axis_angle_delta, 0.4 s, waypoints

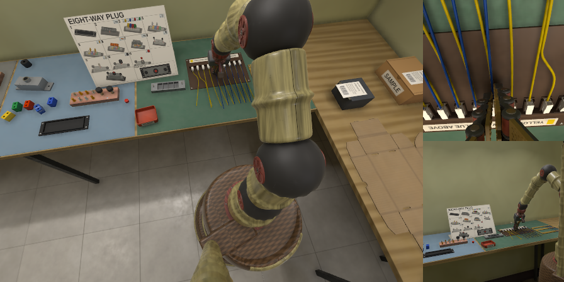R 664 -204 31, 45 -15 -88, 33 94 0, 1. Base. Camera 30 161 736, 37 -20 -91, -47 -88 0

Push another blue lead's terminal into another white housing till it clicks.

position: 1.4 -0.4 0.0; gripper: 0.0
